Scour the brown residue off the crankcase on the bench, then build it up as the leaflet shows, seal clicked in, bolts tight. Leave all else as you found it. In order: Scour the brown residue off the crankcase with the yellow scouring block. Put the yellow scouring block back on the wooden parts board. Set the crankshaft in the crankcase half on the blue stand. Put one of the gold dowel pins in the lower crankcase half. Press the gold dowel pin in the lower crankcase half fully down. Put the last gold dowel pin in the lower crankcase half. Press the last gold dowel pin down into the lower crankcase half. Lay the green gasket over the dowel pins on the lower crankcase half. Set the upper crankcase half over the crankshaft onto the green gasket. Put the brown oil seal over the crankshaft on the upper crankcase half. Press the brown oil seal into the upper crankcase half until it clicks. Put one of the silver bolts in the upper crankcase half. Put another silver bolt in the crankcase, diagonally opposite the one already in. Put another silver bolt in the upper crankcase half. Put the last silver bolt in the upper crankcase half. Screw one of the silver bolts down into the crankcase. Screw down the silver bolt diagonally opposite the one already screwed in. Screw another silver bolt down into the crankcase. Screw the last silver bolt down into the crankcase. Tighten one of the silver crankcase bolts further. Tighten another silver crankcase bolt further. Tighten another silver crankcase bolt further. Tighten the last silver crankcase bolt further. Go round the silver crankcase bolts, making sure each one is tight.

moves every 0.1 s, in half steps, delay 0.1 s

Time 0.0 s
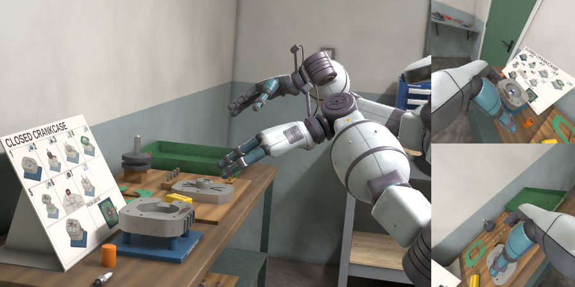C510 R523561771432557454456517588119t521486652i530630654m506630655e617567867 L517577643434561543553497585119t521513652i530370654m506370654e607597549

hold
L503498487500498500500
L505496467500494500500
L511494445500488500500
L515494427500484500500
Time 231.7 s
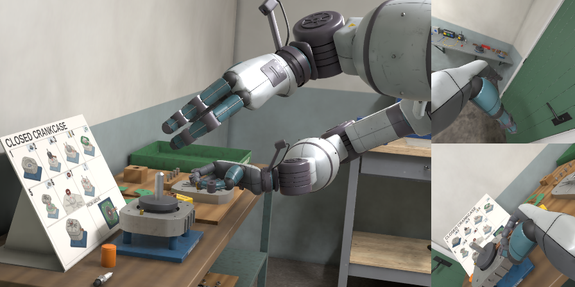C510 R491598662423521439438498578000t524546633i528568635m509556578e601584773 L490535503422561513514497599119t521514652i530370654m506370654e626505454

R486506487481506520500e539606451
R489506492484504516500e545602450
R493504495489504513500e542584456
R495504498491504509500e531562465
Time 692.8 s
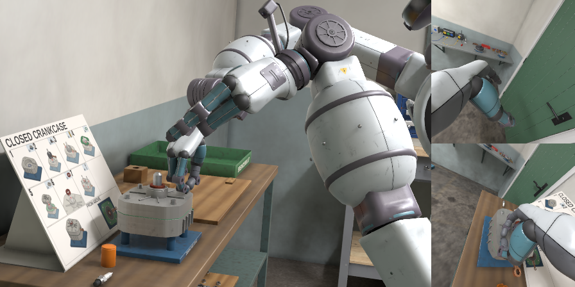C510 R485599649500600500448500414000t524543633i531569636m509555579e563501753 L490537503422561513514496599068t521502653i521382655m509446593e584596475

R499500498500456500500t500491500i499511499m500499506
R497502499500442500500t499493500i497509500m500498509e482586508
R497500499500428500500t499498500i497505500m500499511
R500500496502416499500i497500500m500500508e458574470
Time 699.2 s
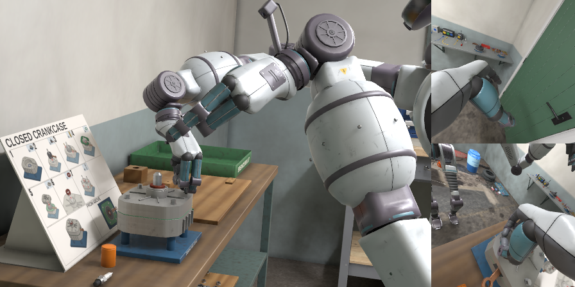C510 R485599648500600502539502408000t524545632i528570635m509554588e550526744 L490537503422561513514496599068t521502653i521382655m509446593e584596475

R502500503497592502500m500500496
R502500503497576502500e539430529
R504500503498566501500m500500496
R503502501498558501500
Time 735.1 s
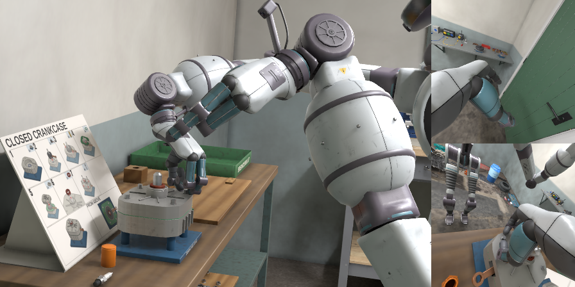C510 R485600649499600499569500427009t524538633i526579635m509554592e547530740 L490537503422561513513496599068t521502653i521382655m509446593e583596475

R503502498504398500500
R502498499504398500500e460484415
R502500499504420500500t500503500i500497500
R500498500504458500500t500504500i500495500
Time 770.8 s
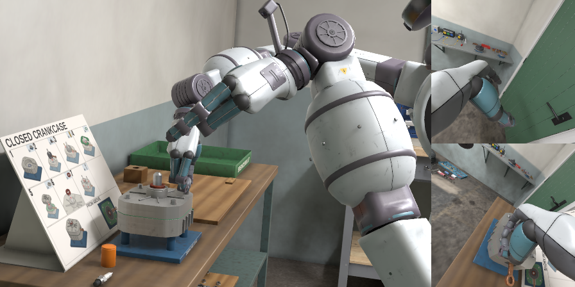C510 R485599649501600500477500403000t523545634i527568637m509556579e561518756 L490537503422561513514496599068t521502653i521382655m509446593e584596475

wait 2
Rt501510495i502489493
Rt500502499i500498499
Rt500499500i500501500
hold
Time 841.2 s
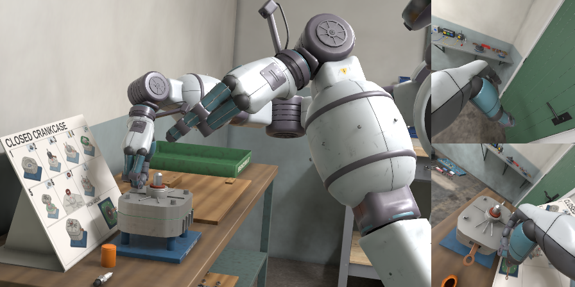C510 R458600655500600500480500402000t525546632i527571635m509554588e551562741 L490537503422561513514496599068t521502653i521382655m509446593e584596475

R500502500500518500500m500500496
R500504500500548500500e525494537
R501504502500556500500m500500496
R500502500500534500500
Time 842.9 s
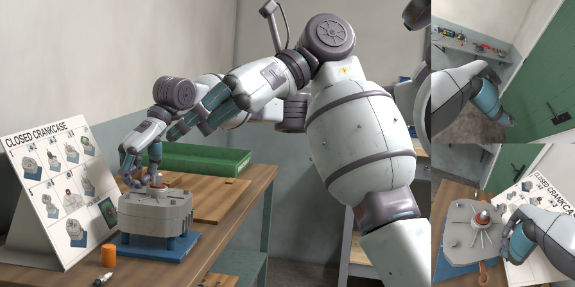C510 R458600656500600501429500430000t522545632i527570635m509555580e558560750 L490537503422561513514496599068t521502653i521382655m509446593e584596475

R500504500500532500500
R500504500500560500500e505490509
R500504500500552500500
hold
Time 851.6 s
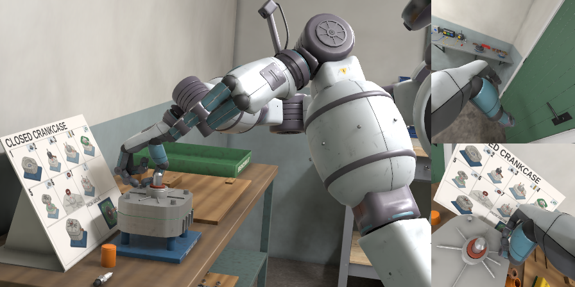C510 R458600656500600499402500518000t523545633i527569635m509554583e554561745 L490537503422561513514496599068t521502653i521382655m509446593e584596475

Rm500501497
hold
R500502500500504500500
R503504501500522500500
R503504501501538497500e480500472
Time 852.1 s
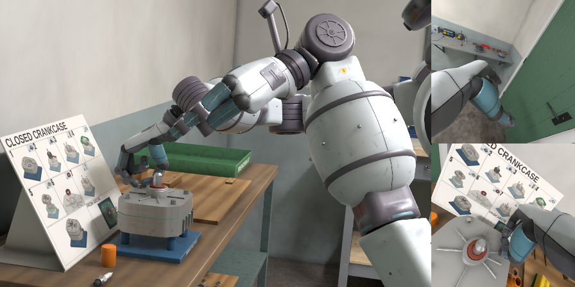C510 R458600656500600499402500520000t523545633i527569635m509555579e553561744 L490537503422561513514496599068t521502653i521382655m509446593e584596475

R502502499501532497500
R502502499502516499500
hold
hold
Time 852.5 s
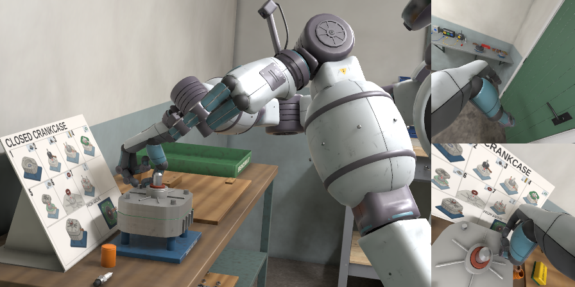C510 R459600656500600499408501538000t522545633i527570635m509555579e550561740 L490537503422561513514496599068t521502653i521382655m509446593e584596475

hold
R500500500t506515492m500501499
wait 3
Rt503509495i501491495
Rt500502499i500498499
Rt500499500i500501500
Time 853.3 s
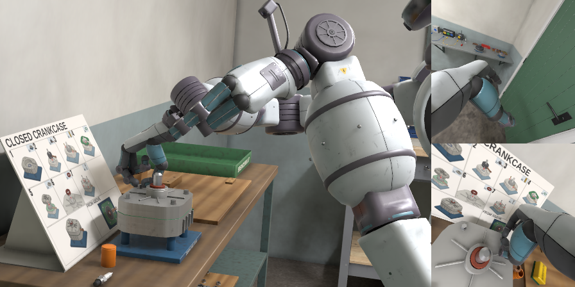C510 R459600656500600499408500539000t522545633i527569635m509556578e550561740 L490537503422561513514496599068t521502653i521382655m509446593e584596475

hold
Rt500498500i500502500
Rt500498500
Rt500495500i500505500
Rt501493500i499508500m500499506
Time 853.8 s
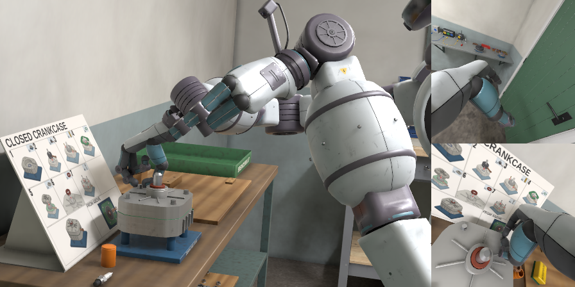C510 R459600656500600500408500539000t522543633i527571635m509556578e550561740 L490537503422561513514496599068t521502653i521382655m509446593e584596475

Rt502495500m500499507
Rm500500507
Rm500500507
Rm500500507
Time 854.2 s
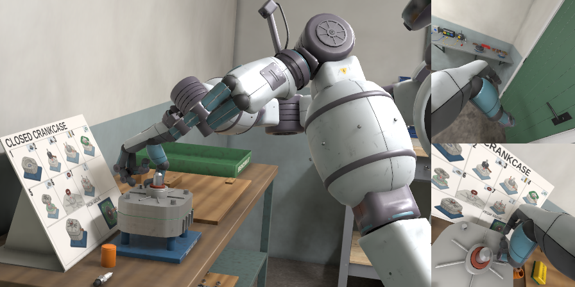C510 R459600656500600500408500539010t524537633i526579635m509555586e550561740 L490537503422561513514496599068t521502653i521382655m509446593e584596475

Rm500499506
hold
hold
R500502500
R502506499500492500500
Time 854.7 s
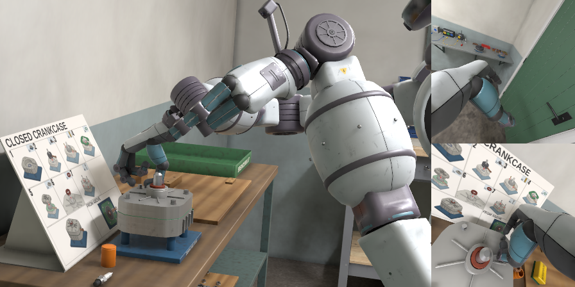C510 R459600656500600500408500539010t524537633i526579635m509554593e550561740 L490537503422561513514496599068t521502653i521382655m509446593e584596475

R499506498500456500500
R499502498500418500500e539494554
R498500501498400501500e541478562
R500498500498402501500e536474553
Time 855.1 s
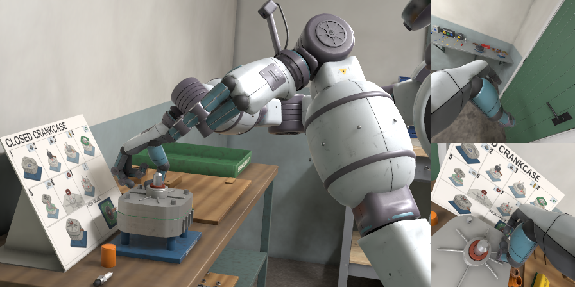C510 R458601656501600501401501512010t524537633i526581636m509554593e554561744 L490537503422561513514496599068t521502653i521382655m509446593e584596475

R501500497497408502500
R501498493497414502500
R502502492497418499500
R504500491497418499500e492504490
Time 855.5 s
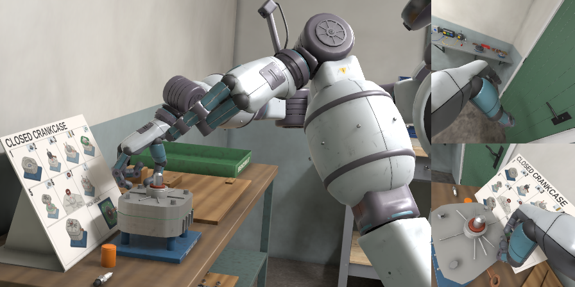C510 R457601657500600501413500450013t524537633i525586637m509554593e559557752 L490537503422561513514496599068t521502653i521382655m509446593e584596475

R509502488497418499500e483508477
R514502483498422501500e475512468
R519502480500446500500
R509500491500476500500
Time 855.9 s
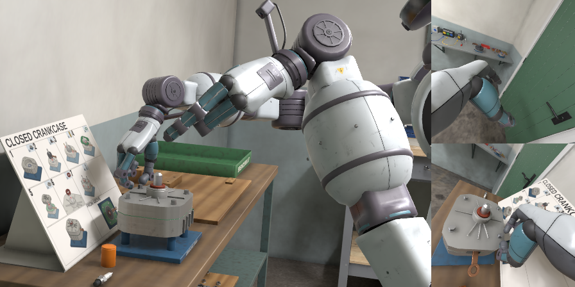C510 R457600656500600499451499413011t524537633i526582635m509554593e556558748 L489537504422561513514497599068t521502653i521382655m509446593e584596475

hold
hold
hold
R500500500
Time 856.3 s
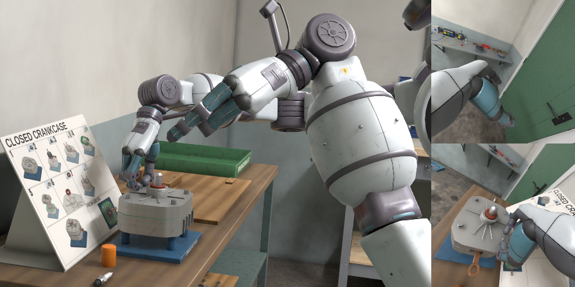C510 R458601655500600499460499408010t524537633i526579635m509554593e555559746 L490537503422561513514496599068t521502653i521382655m509446593e584596475

Rt500501500i500498500
R500498500503500501500t500504500i500495500
R498496501
Rt500504500i501495500
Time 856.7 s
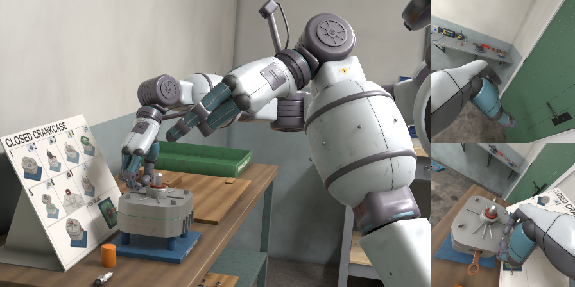C510 R458600655500600500460500408007t524538633i526578635m509554593e555559746 L490537503422561513514496599068t521502653i521382655m509446593e584596475

R500500500500502500500i501495500
Rt500502500i501495500
R501500502500506500500t500503500i500495500
R501500502500530500500t500503500i499500500
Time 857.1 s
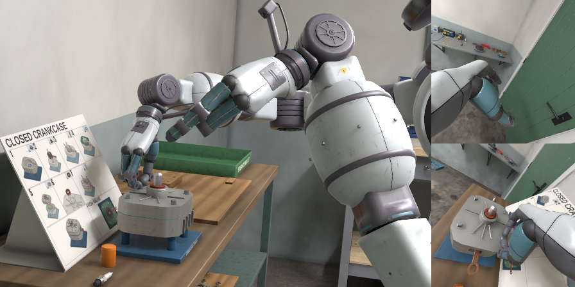C510 R458600655500600500459500409000t524542633i527571635m509554593e554558746 L490537503422561513514496599068t521502653i521382655m509446593e584596475

R501500502500552500500t500504501i500501500
R501500502500542500500t501502499i501497498
Rt501507496i502490495m500500497
Rt502512493i503484492m500499496
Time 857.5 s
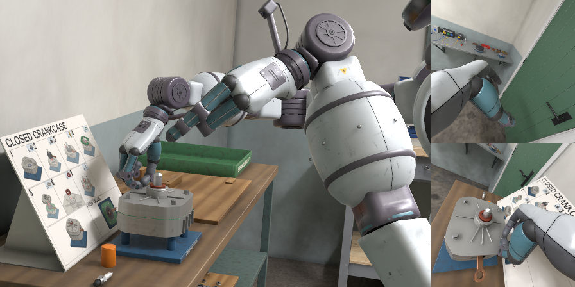C510 R458600656500600501438500422000t524545633i527571636m509554593e557557750 L490537503422561513514496599068t521502653i521382655m509446593e584596475

R500502500t502513493i503484491
Rt502515493i503484491m500500496
R503502501500516500500m500500496
R501502502500544500500m500500496e508486514
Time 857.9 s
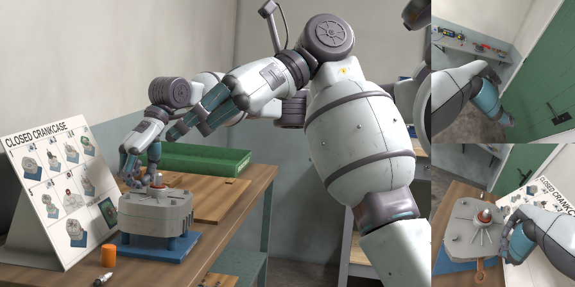C510 R458600655500600500437500422000t524545633i527569636m509554588e557557750 L490537503422561513514496599068t521502653i521382655m509446593e584596475

R501502502500550500500t503515492m500500496
R501502502501530502500
Rm500500496
hold
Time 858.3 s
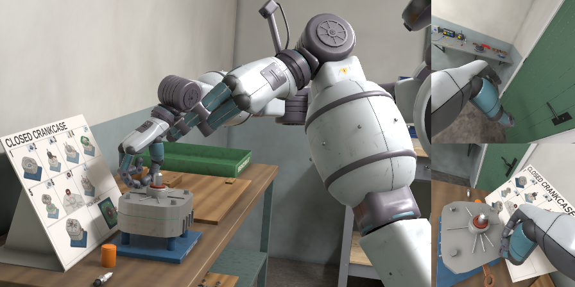C510 R458600655500600500420500441000t522545633i527570636m509554583e558555752 L490537503422561513514496599068t521502653i521382655m509446593e584596475

Rm500501497
R499504503499506498500
R499504503499530498500
R501504502500550500500
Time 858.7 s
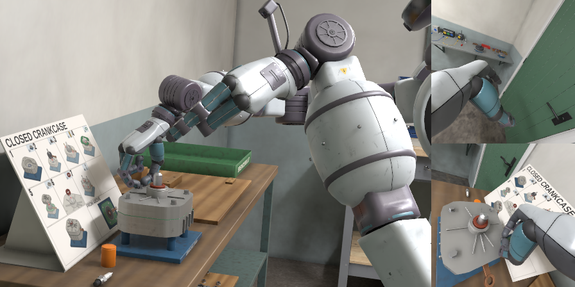C510 R458600655500600500419500442000t522545633i527570636m509555580e558555752 L490537503422561513514496599068t521502653i521382655m509446593e583596475

R501504502501542502500
hold
hold
hold
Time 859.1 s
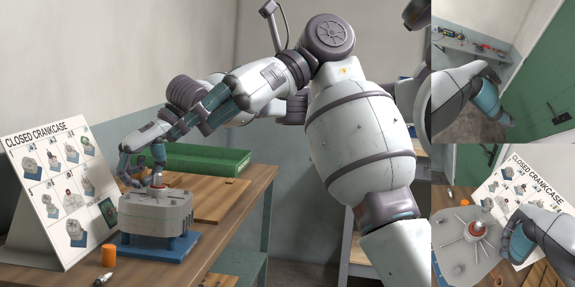C510 R458600656499600500407499463000t522545633i527569636m509555580e558555752 L490537503422561513514496599068t521502653i521382655m509446593e583596475

R501504502500530500500
R501504502500554500500e487496484
R502504499500544500500
hold
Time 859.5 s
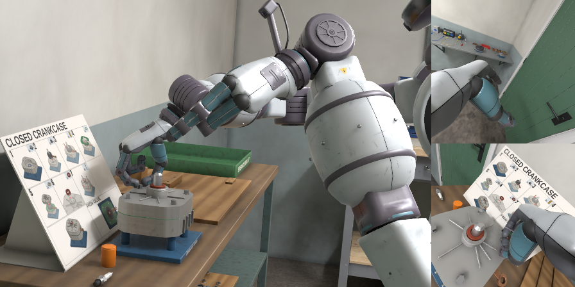C510 R458600656499600500402499481000t522545633i527569635m509555580e557555750 L490537503422561513514496599068t521502653i521382655m509446593e584596475

hold
R501504497502500499500t506516492m500501499
hold
R501504497
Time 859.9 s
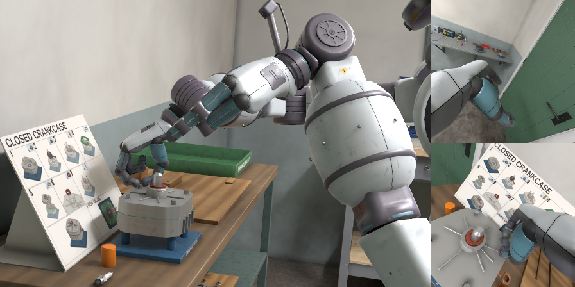C510 R458600656499600500401499489000t522545633i527568635m509555579e556555750 L490537503422561513514496599068t521502653i521382655m509446593e584596475

R501504497500516500500
R502504499500542500500
R503504496500548500500
R502504495502530499500
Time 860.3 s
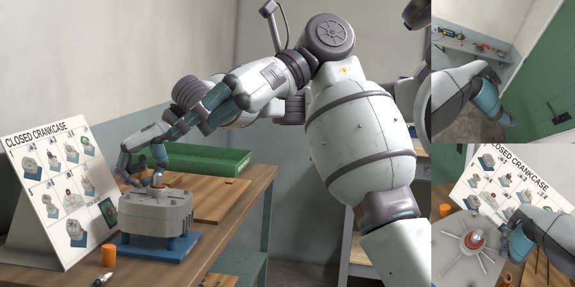C510 R458600657500600500400500501000t522545633i527568635m509556579e555555748 L490537503422561513514496599068t521502653i521382655m509446593e584596475

hold
hold
R503504496500528500500e484498479
R503504496500552500500t507516491i503486492
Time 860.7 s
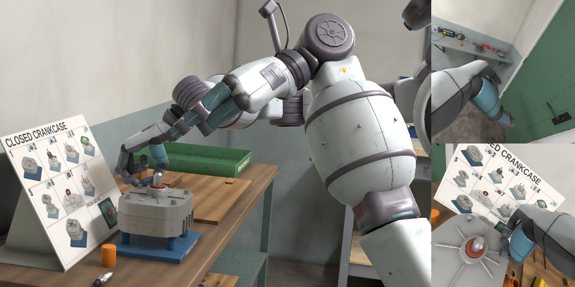C510 R458600657500600501401500514000t521545633i527568635m509556579e553556746 L490537503422561513514496599068t521502653i521382655m509446593e584596475

R502504495500544500500
R501504493502520499500
hold
R500504496
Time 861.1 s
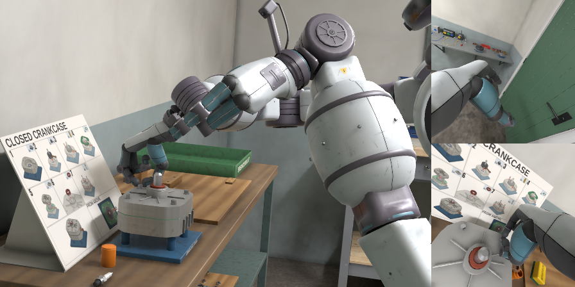C510 R459599657500600500408500539000t521545633i527568635m509556579e550556741 L490537503422561513514496599068t521502653i521382655m509446593e584596475

hold
R499500498500500500500
Rt509516491
hold
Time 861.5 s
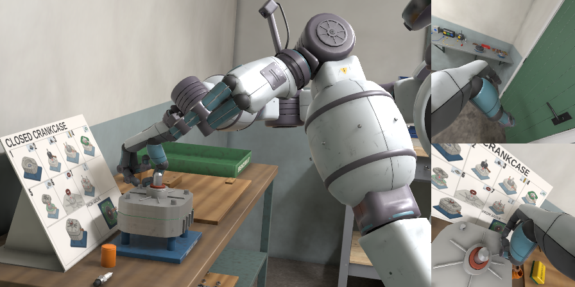C510 R459599657500600500408500539000t521545633i527568635m509556579e550556741 L490537503422561513514496599068t521502653i521382655m509446593e584596475

hold
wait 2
Rt506514492i502489494
Rt503505497i501496498
Rt500499500i500501500
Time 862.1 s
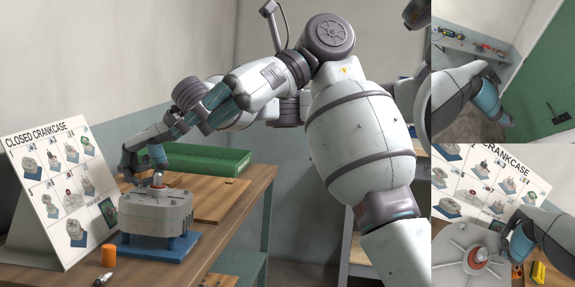C510 R459599657500600500408500539000t522545633i527568635m509556579e550556741 L490537503422561513514496599068t521502653i521382655m509446593e584596475

hold
Rt500499500
Rt500498500i500501500
Rt500497500i499503500
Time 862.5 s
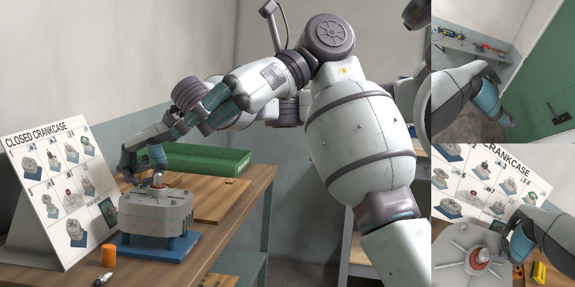C510 R459599656500600500408500539000t522543633i527569635m509556579e549556740 L490537503422561513514496599068t521502653i521382655m509446593e584596475

Rt501493500i499509500m500499503
Ri499510500m500500507
Rt501496500i499507500m500500507
Rt501499500m500500507
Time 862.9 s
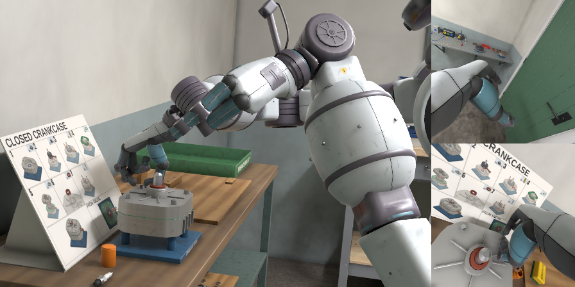C510 R459599657500600500408500539009t523537633i526578635m509555583e550556740 L490537503422561513514496599068t521502653i521382655m509446593e584596475

Rm499500506
Rm499499506
hold
Rm500500502
